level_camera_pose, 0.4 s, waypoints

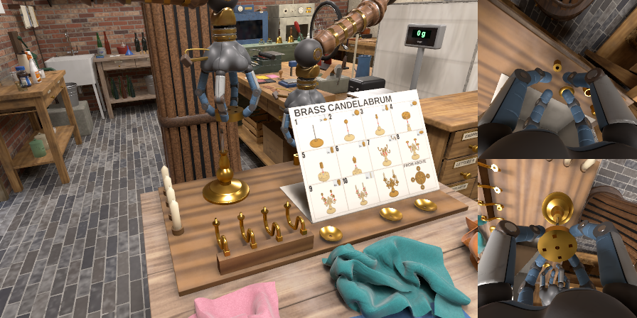R -37 248 809, 0 100 -1, 22 1 98, 73, tips 0 -46 178, 46 0 178, 0 47 178, -46 0 178. L 199 407 948, 0 100 0, -14 0 99, 37, tips 0 29 179, 29 0 179, 0 -28 179, -29 0 179. Base. Camera 515, -2 44 90, 100 4 0
R491562452500600499522501598073t500500500i500500500m500500500r500500500 L550602487500600500486500599037t500500500i500500500m500500500r500500500 B500500500

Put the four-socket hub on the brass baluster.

R485567449500600500522500598058t500520492i470500487m500469487r531500487 Lt500500499i501500500m500499500
